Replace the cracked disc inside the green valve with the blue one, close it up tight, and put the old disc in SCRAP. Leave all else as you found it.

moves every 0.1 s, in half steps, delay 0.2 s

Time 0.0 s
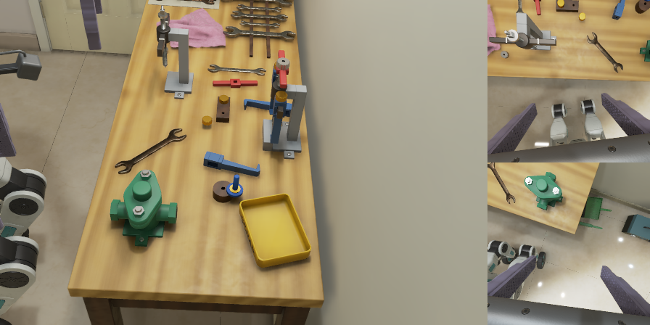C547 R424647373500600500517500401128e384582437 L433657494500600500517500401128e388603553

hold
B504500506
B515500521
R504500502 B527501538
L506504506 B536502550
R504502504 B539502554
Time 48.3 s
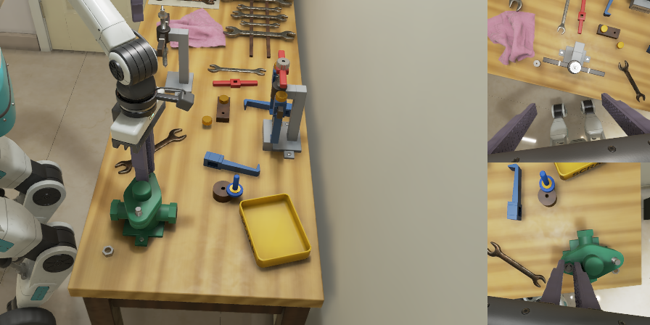C547 R467691421500600500473500404018e416590466 L447657522500600500537500407128e391603570

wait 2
R500500498500454500500e494482476
R500500498500406500500
R500500498500390500500e486468450
R500500498500390500500
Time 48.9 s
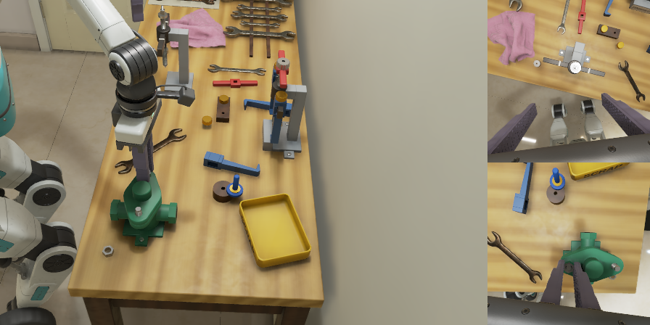C547 R467691421500600500507500400018e415587462 L447657522500600500537500407128e391603570

R500500498500390500500e494484470
R500500498500392500500e500496492
R500500498500392500500e500498494
R500500498500390500500e498496494
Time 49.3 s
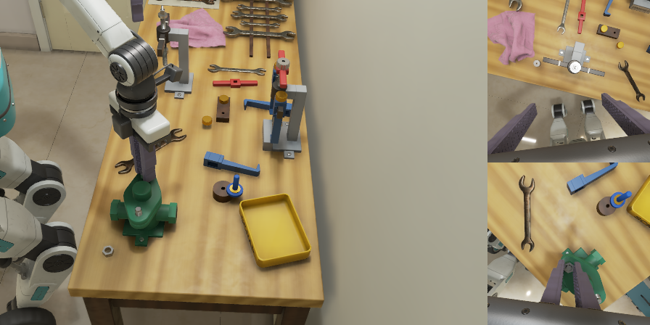C547 R467690421500600500572500431018e413583456 L447657522500600500537500407128e391603570

R500500498498390500500e500500500
R500500498498390500500e500500502
R500500498500390500500e500502504
R500500498500390500500e500500502
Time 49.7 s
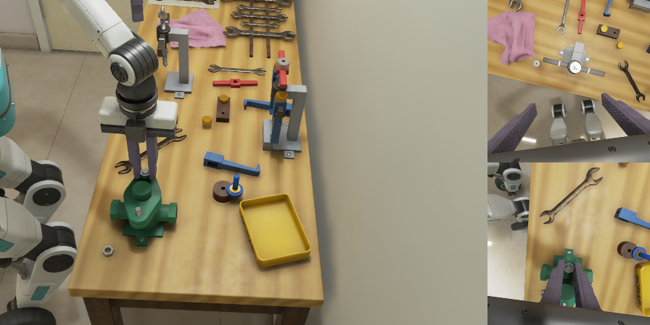C547 R467690421500600500599500517018e413583454 L447657522500600500537500407128e391603570

R500500498498392500500e500500504
R498500498500392500500e500500500
R498500498500390500500e500502502
R498500498498390500500e500502506
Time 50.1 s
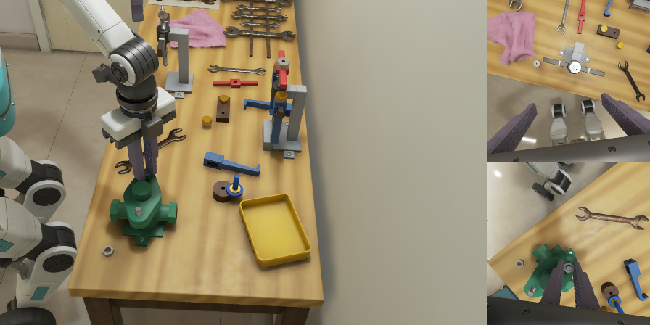C547 R467690421500600500554500584018e413583454 L447657522500600500537500407128e391603570

R498500498500390500500e500500500
R498500498500390500500e500500500
R498500498500390500500e500502504
R498500498500392500500e500500500
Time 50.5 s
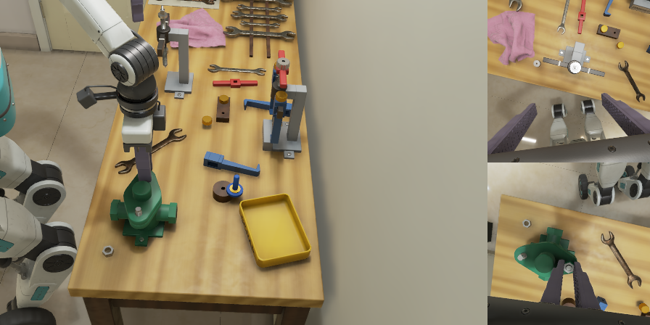C547 R467690421500600500484500599018e413583455 L447657522500600500537500407128e391603570

R498500498500392500500e498500500
R498500498500390500500e500500502
R498500498500390500500e500500504
R500500498500390500500e500500502
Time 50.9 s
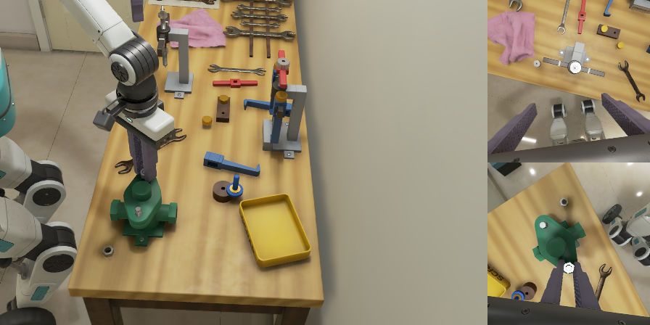C547 R467690421500600500411500545018e413583455 L447657522500600500537500407128e391603570

R500500498500390500500e498498496
R500500498500398500510
R500500498500438500509
R500500498500478500500
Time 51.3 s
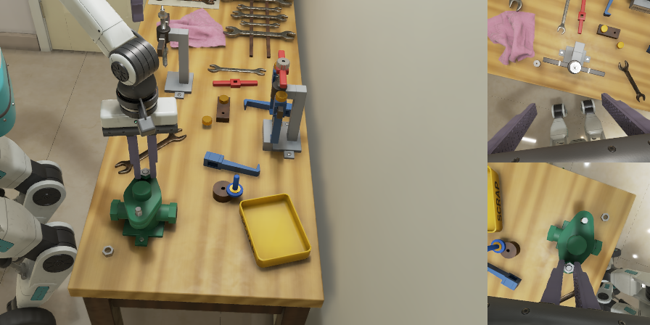C547 R467690421500600500406500466018e412582452 L447657522500600500537500407128e391603570

hold
hold
hold
hold
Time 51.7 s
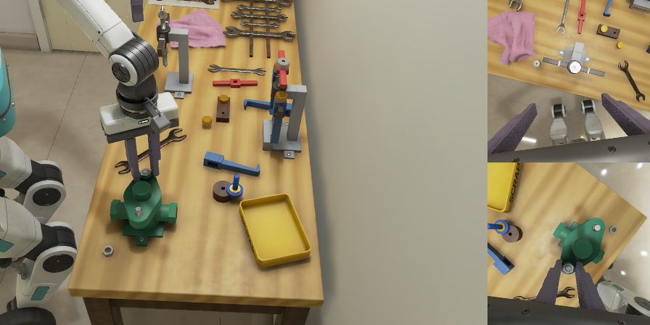C547 R467690421500600500410500457027e412581451 L447657522500600500537500407128e391603570

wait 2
R500500500500544500500
R498502500500590500500
R500502500500606500500
R500500500500606500500
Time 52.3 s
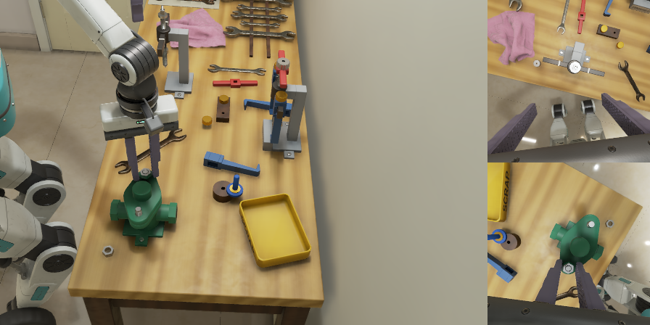C547 R467690421500600500401500489027e413583456 L447657522500600500537500407128e391603570

R500500500500604500500
R500500500500604500500e508522530
R500500500500606500500e502508512
R500500500500606500500e498498500
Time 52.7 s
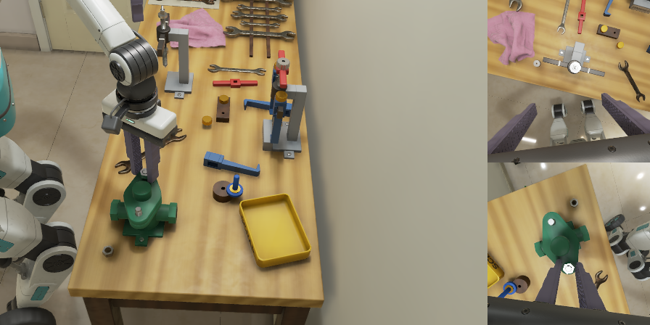C547 R467690421500600500417500556027e415588464 L447657522500600500537500407128e391603570

R500500500498606500500e498500502
R500500500500606500500e498498500
R500500500500606500500e500500500
R500500500500606500500e500500500
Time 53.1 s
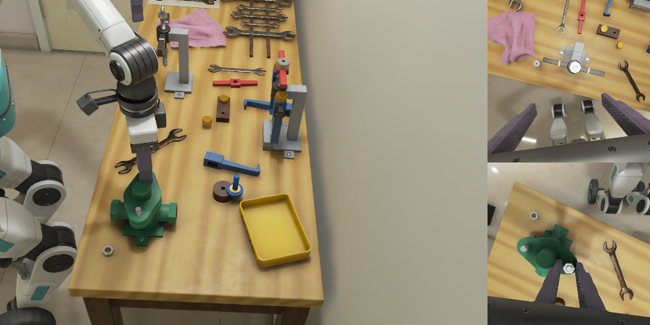C547 R467690421500600500493500600027e416590465 L447657522500600500537500407128e391603570

R500500500500606500500e500500502
R500500500500606500500e498498500
R500500500500606500500e500500502
R500500500500606500500e500500500
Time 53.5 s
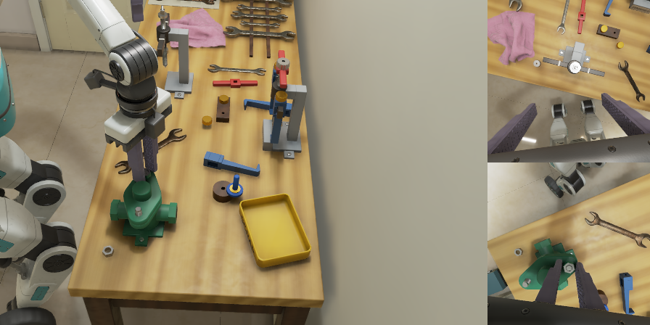C547 R467690421500600500567500574027e416589465 L447657522500600500537500407128e391603570

R500500500500606500500e500500500
R500500500500606500500e500500500
R500500500500606500500e498498498
R500500500500604500500e500498498
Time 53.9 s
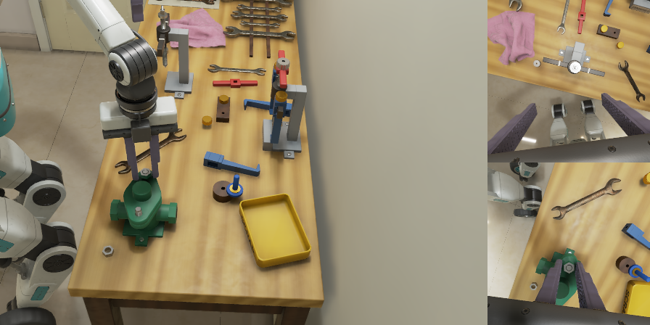C547 R467690421500600500600500503027e416589465 L447657522500600500537500407128e391603570

R500500500500606502500e502504504
R500500500500606502500e502502502
R500500500500606500500e500500500
R500500500500606500500e498498498
